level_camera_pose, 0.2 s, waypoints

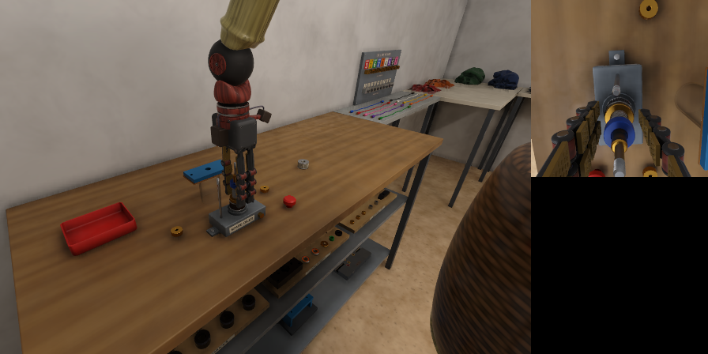R -62 327 517, 0 100 0, -68 0 73, 48. Camera 409, 1 49 87, 100 -1 0
R484582379500600500432500573048

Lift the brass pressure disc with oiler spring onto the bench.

R484582379500600500431500573026
